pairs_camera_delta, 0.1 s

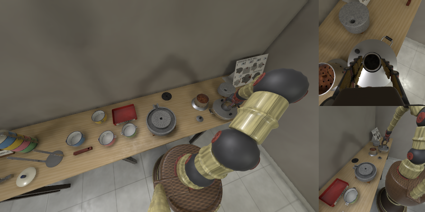R 622 -16 946, 28 22 93, 74 56 -36, 62. Head -9 57. Camera 943, 0 -54 -84

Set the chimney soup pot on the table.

position x=-1 y=+2 z=+1 rotation rx=+0.0 ry=-0.1 rz=+0.0 grip=+18
